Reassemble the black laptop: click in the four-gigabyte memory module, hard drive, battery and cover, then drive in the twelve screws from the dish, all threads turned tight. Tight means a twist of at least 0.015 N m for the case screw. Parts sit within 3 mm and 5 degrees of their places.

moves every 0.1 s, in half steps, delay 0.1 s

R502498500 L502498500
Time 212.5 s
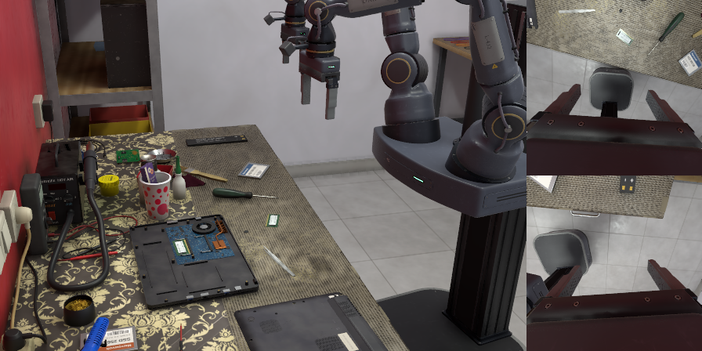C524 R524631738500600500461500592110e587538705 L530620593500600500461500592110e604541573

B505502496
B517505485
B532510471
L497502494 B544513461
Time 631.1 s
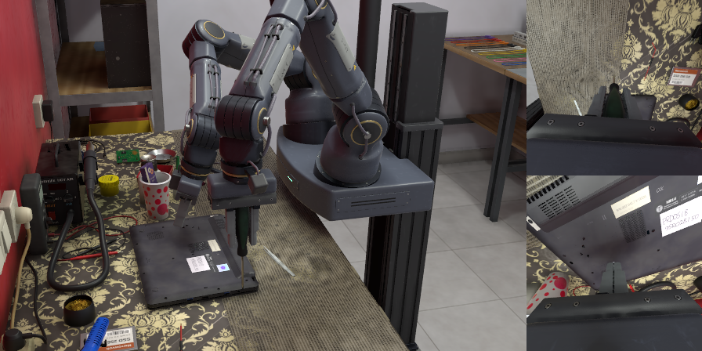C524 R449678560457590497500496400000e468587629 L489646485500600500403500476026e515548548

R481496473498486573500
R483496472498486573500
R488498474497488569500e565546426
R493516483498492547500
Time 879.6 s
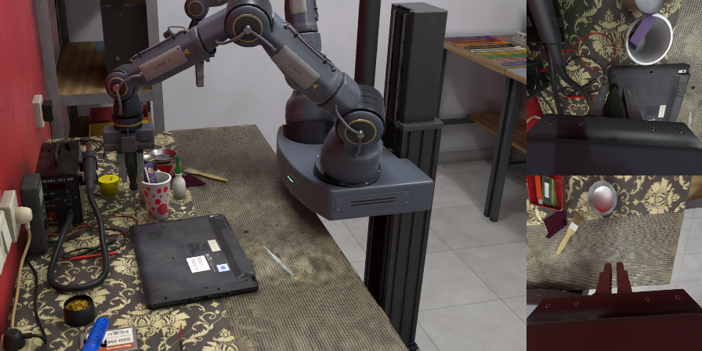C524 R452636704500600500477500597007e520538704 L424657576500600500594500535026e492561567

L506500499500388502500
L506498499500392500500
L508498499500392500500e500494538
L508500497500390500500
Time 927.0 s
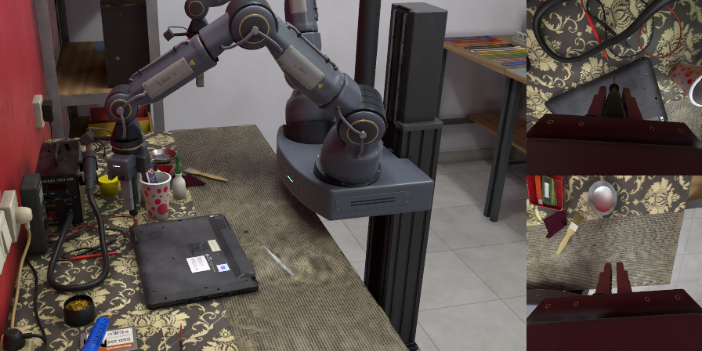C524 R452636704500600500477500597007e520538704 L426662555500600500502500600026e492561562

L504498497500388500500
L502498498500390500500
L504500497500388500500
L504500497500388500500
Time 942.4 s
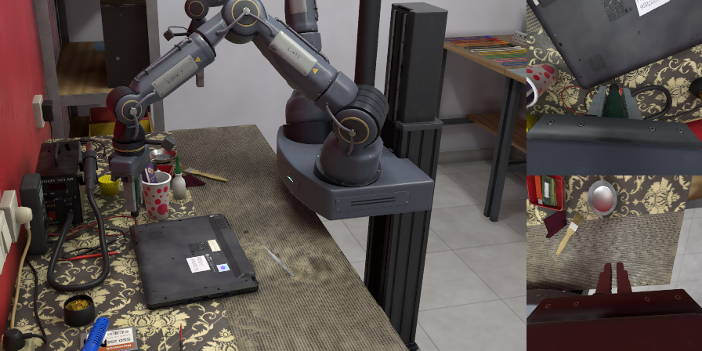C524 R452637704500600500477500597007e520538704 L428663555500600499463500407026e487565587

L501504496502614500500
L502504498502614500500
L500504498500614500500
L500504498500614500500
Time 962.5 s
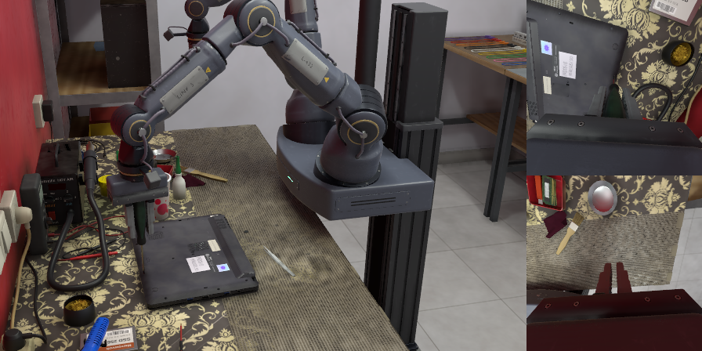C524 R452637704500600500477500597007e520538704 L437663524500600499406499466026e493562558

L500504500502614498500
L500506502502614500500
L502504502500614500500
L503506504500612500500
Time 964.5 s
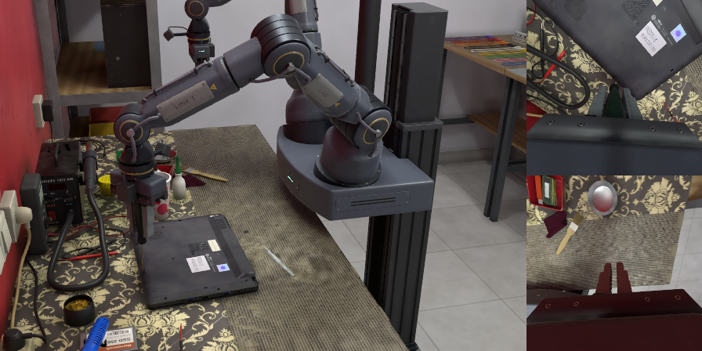C524 R452636704500600500477500597007e520538704 L437663525500600500571500430026e507569527

L504506499500526500500
hold
L504506499500502498500
hold
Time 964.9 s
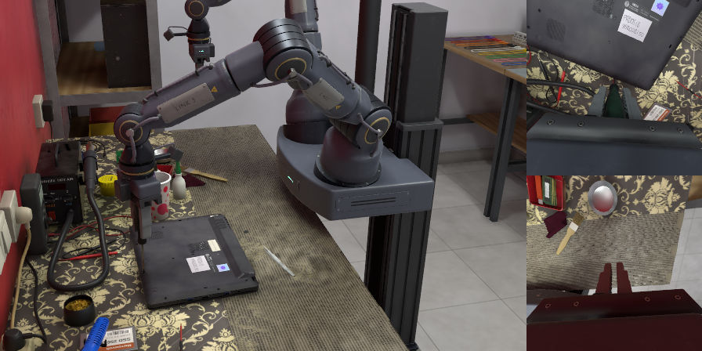C524 R452636704500600500477500597007e520538704 L437663525499600500556500417026e507569527

hold
L504498499
L504494499500494498500
L502492502500454500500
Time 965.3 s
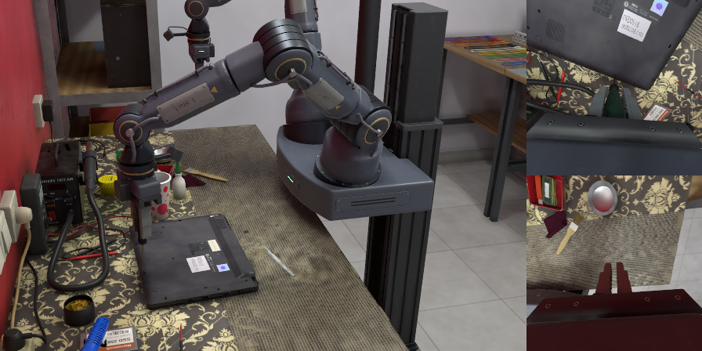C524 R452637704500600500477500597007e520538704 L437663525500600500557500418026e507569527

L501494504500412500500
L499496504500394500500
L498498502500390500500
L498498500500390500500
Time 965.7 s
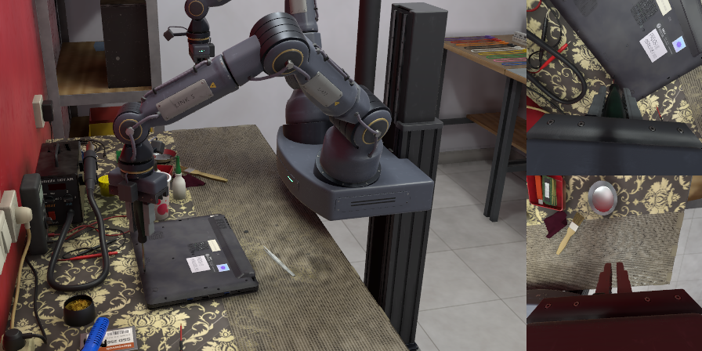C524 R452636704500600500477500597007e520538704 L437662525500600500597500477026e505566531

L498498500498390500500
L498498500498388500500
L500498500500388500500
L500498498500386502500
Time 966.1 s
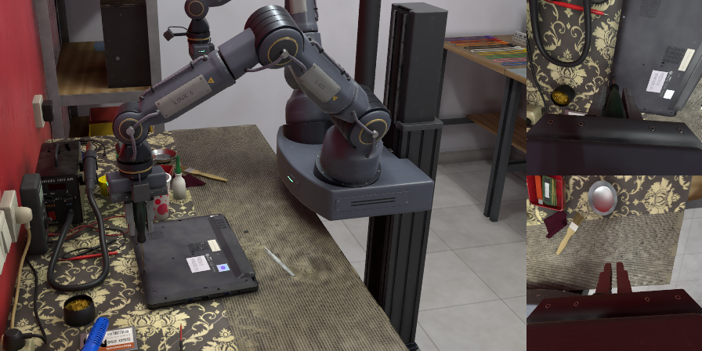C524 R452636704500600500477500597007e520538704 L436662525500600500583500556026e503564537

L500498498500390500500
L500498498500392500500
L500498498500388500500
L502498498500386500500
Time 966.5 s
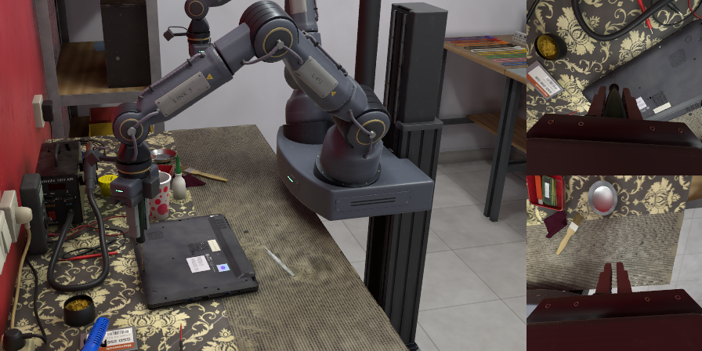C524 R452636704500600500477500597007e520538704 L436662525500600500514500599026e500563542

L502498498500390500500
L502498498500388500500
L504498497500390500500e483496533
L504500497500390500500
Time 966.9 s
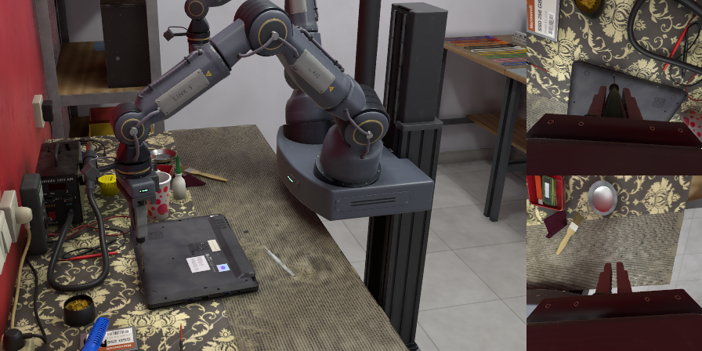C524 R452636704500600500477500597007e520538704 L436662524500600500437500577026e498562548

L504500497500388500500
L506498497498388500500
L506498499498388500500
L506498501500388500500
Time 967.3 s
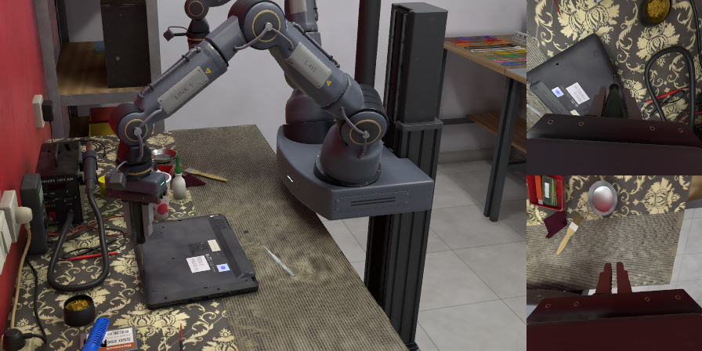C524 R452636704500600500477500597007e520538704 L436662524500600500400500505026e495561555

L504498501500388502500
L504498501500390500500
L504500501500390500500
L504498501500388500500
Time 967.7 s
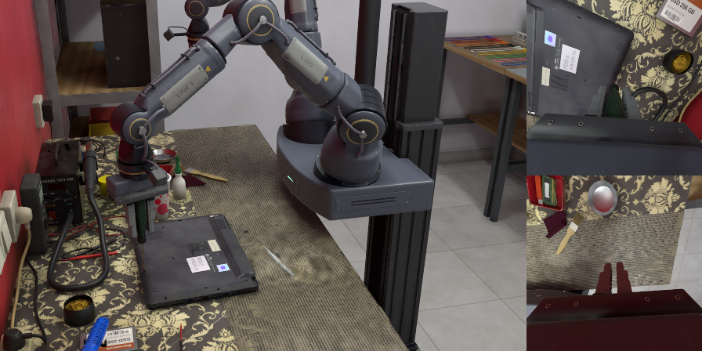C524 R452636704500600500477500597007e520538704 L437662524500600500429500430026e492562562

L505498503500388500500
L503498504498390500500
L503500504498396500500
L502502502500436500500
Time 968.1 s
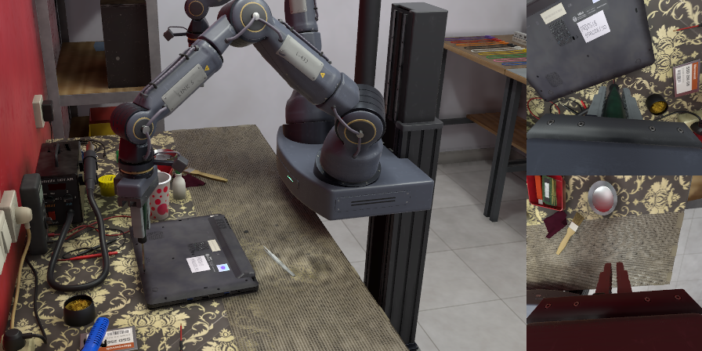C524 R452636704500600500477500597007e520538704 L437662525500600500494500400026e489563567

L502506500500476500500
L502506498
L504504499500508500500
L504504497500548500500
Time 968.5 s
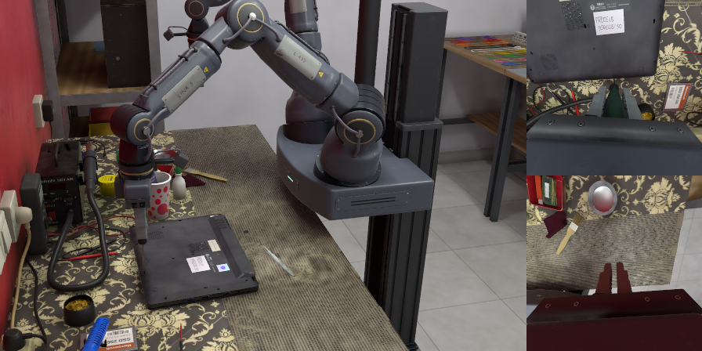C524 R452636704500600500477500597007e520538704 L437663525500600500511500401026e488565570

L502504498500588500500
L501504496502608500500
L501504496502612500500
L502504498502612500500
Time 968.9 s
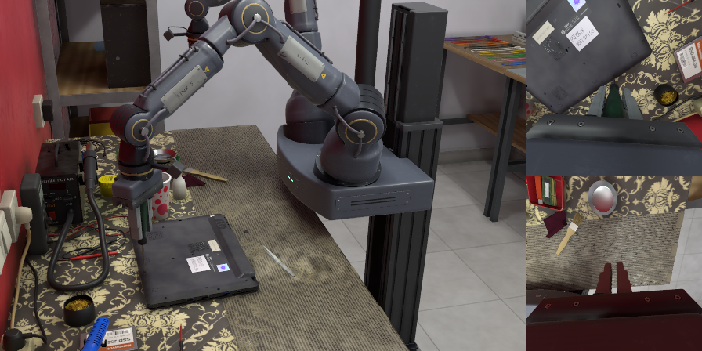C524 R452637704500600500477500597007e520538704 L437663524500600500442500418026e491563563

L500504498500612500500
L500504500502616500500
L500504500502614500500
L500506500502614500500
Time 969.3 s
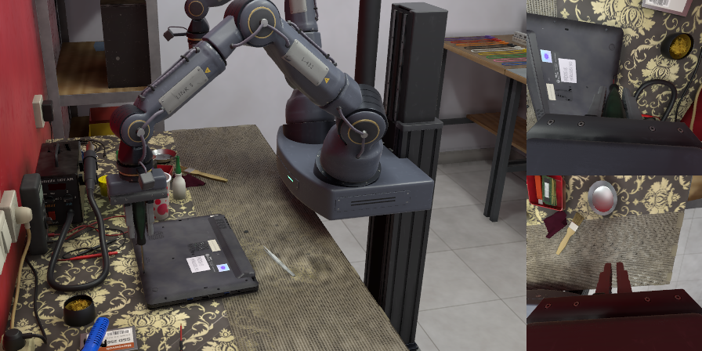C524 R452637704500600500477500597007e520538704 L436663524500600499403500477026e493562558

L500504502502614500500
L500504502502616500500
L501506504500616500500
L501504504500612500500
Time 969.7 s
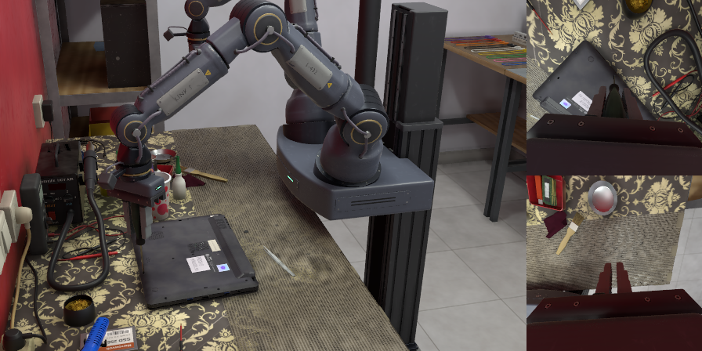C524 R452636704500600500477500597007e520538704 L436663524500600499424500565026e497562549

L503504504502614500500
L503504504502614498500
L503506504502616498500
L505506503502616498500
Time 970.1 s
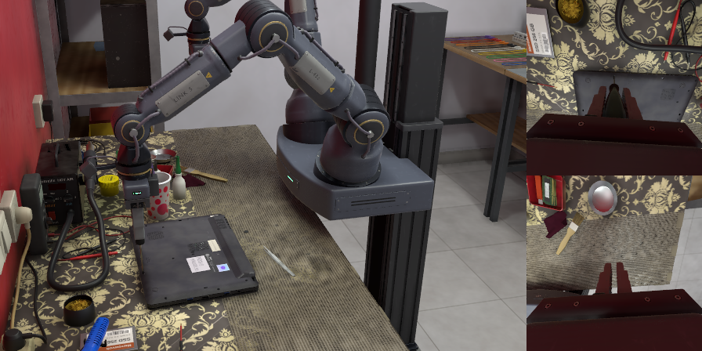C524 R452636704500600500477500597007e520538704 L435663525500600499496501600026e499563543

L507504503502614500500
L507504503500612500500
L507506503500616498500
L507506503500612498500
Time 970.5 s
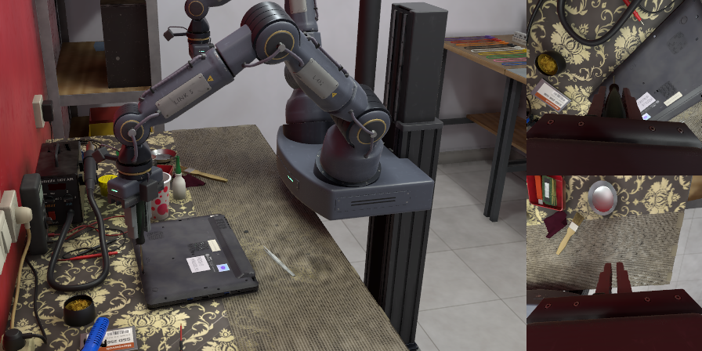C524 R452636704500600500477500597007e520538704 L436663525499600499572501570026e502564537

L506504501502614498500
L508504501502614498500
L508506501500612498500
L508506501500616500500
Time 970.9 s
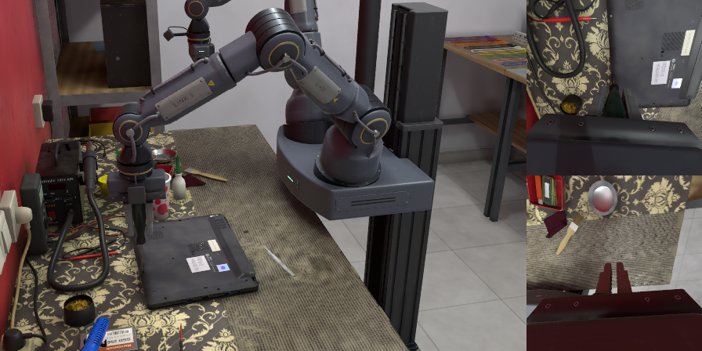C524 R452636704500600500477500597007e520538704 L436663525499600499600501495026e505566532

L506506499502616498500
L506506497502614498500
L506504497500606498500
L506504499500568500500
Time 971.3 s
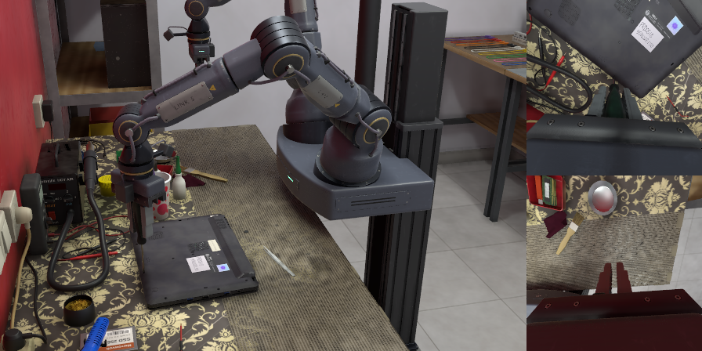C524 R452636704500600500477500597007e520538704 L437663525500600500564500423026e507569527

L506506499500526500500
hold
hold
L504498499
L504494499500494498500
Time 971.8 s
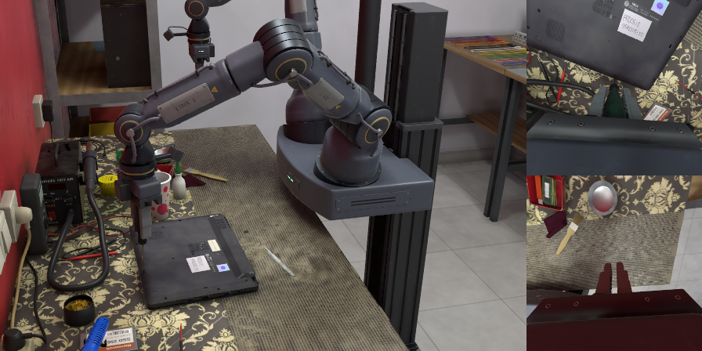C524 R452636704500600500477500597007e520538704 L437663525499600500556500417026e507569527

L502492502500454498500
L498494502500412500500
L496496503500392502500
L498498502500390502500
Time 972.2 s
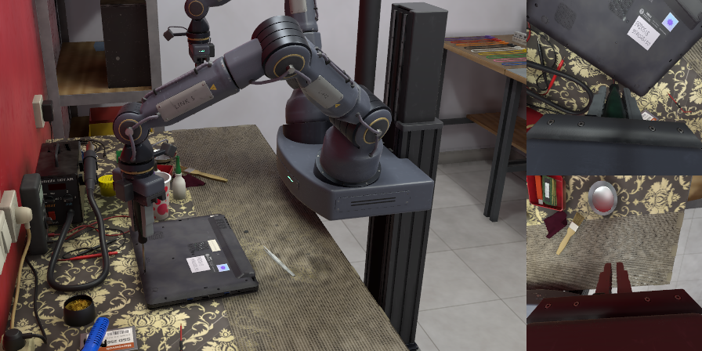C524 R452636704500600500477500597007e520538704 L437663525500600500586500449026e506567530

L500498502500392500500
L500498500500390500500
L498496500500388500500
L498496500500390500500
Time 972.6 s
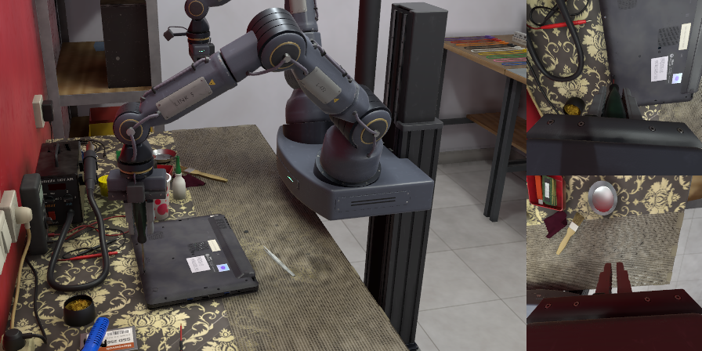C524 R452636704500600500477500597007e520538704 L436663525500600500596500528026e504565535

L498498498500390500500
L500500498500388500500
L502500498500388500500
L502498498500390500500
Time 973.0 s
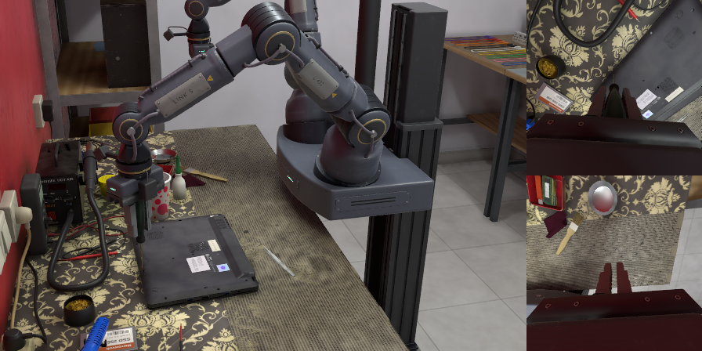C524 R452636704500600500477500597007e520538704 L436662525500600500553500585026e502563539

L502498498500390500500
L502498498500388500500
L502498498500388500500
L504498497500388500500
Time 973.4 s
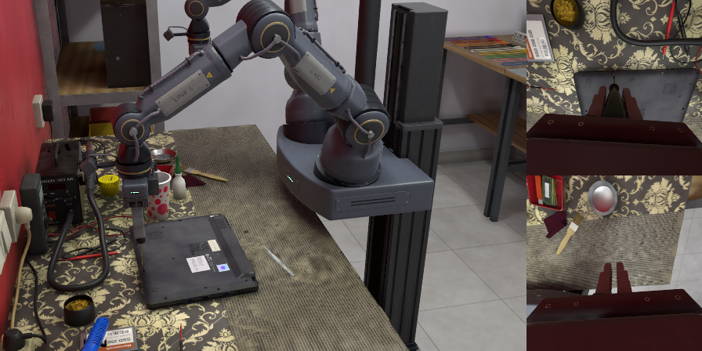C524 R452636704500600500477500597007e520538704 L436662524500600500463500593026e499562546

L504498497500388500500
L504500497500390500500
L504498499500390500500
L506498499500390500500
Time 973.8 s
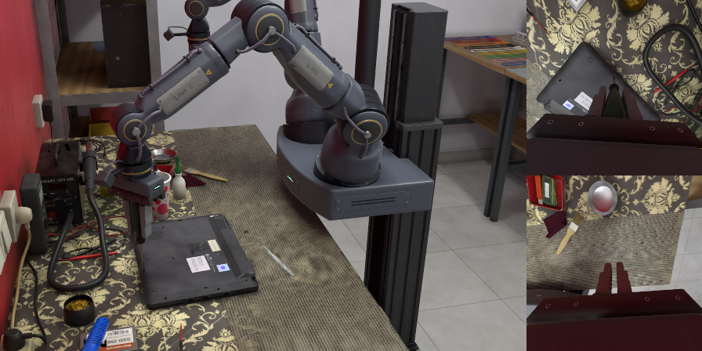C524 R452636704500600500477500597007e520538704 L436663524500600500406500535026e496561552

L506498501500388500500
L504500501500388500500
L504498501500390500500
L504498501500388500500
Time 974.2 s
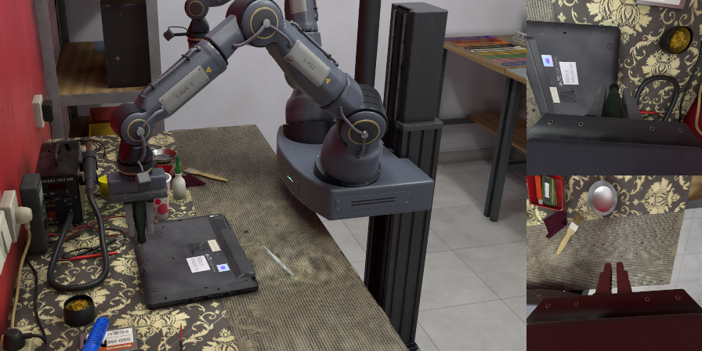C524 R452636704500600500477500597007e520538704 L437662524500600500411500454026e493561559

L504498501498390500500
L504498501498388500500
L503498504500388500500e481514542
L503500504500398500500
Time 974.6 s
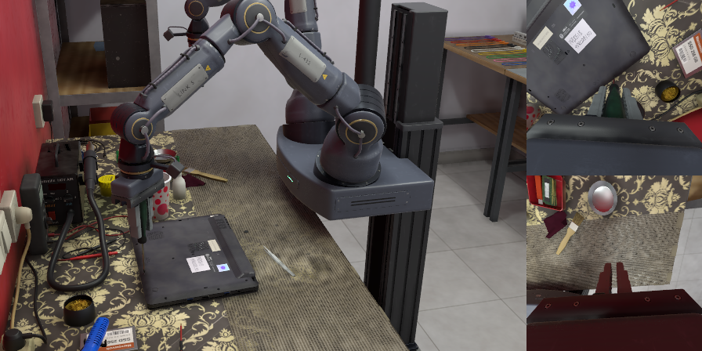C524 R452636704500600500477500597007e520538704 L437662524500600500474500404026e490563567

L502502502500434500500
L502506500500476500500
L502506500
L502504500500508500500
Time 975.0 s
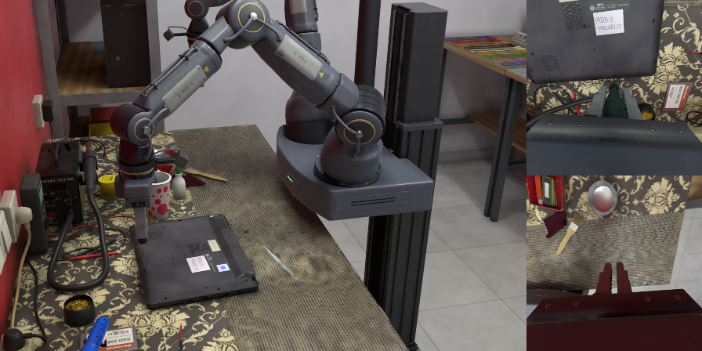C524 R452636704500600500477500597007e520538704 L437663525500600500514500401026e488565569

L502504498500548500500
L502504498500590500500
L501504496500610500500
L501504496502612500500
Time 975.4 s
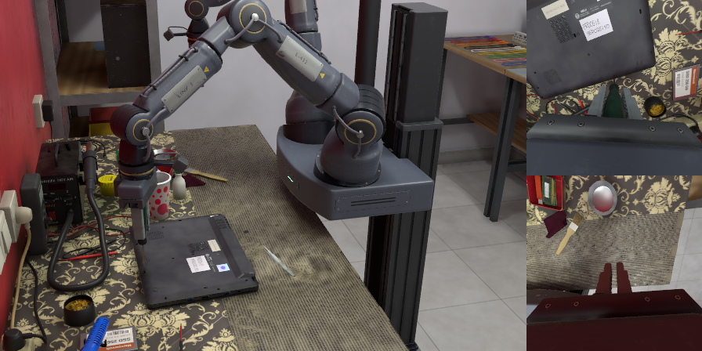C524 R452637704500600500477500597007e520538704 L437663524500600499471499404026e490563565

L501504496502616500500
L500504498502614500500
L500504500500614500500
L500504500502614500500
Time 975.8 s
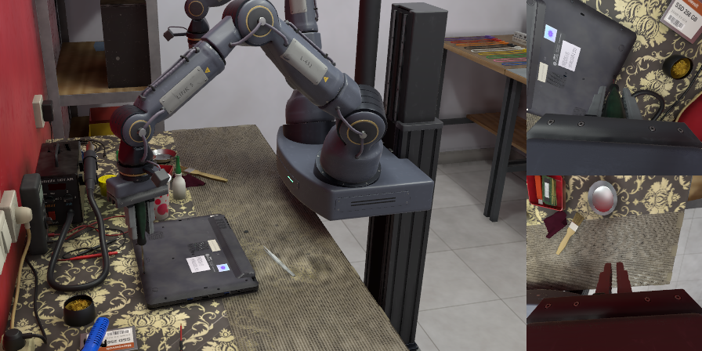C524 R452637704500600500477500597007e520538704 L437663524500600499410500457026e493562558

L500504500502614500500
L500504502502614500500
L500504502502614500500
L500506502502616500500
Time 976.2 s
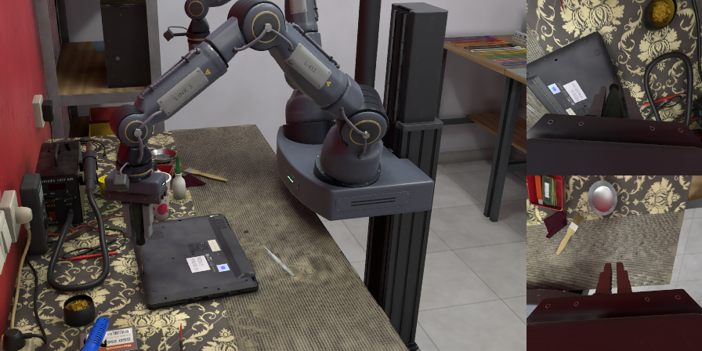C524 R452637704500600500477500597007e520538704 L436663524500600499408500538026e496562551

L503506504502614500500
L503504504502614500500
L503504504502614498500
L503506504500614498500
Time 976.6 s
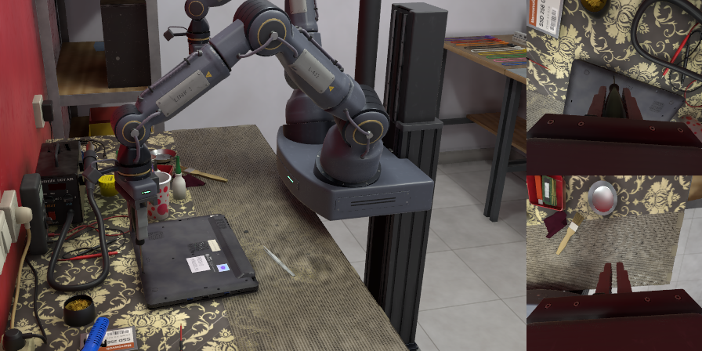C524 R452636704500600500477500597007e520538704 L435663524500600500466500594026e499563544

L505504503500614500500
L507504503502612500500
L507506503502612498500
L507506503500616498500
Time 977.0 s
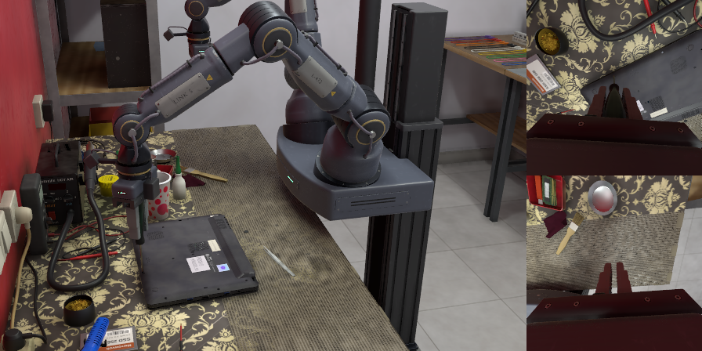C524 R452636704500600500477500597007e520538704 L435663525499600500536501593026e501563540

L507506503500614498500
L506504501502614498500
L508504501502616498500
L508506499502616500500
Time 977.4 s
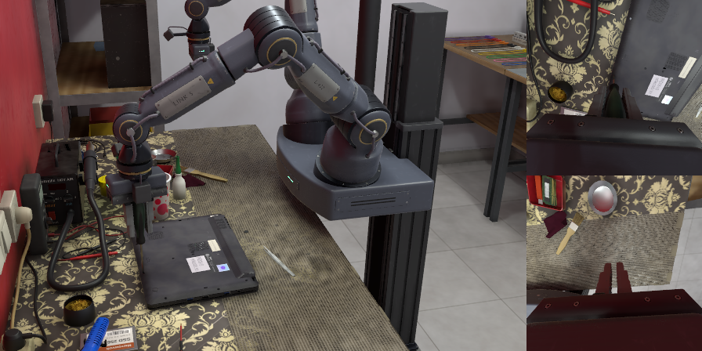C524 R452637704500600500477500597007e520538704 L436663525500600500597500525026e504566533

L508506499500612500500
L508506499500614498500
L506506497500612498500
L506506497500608498500
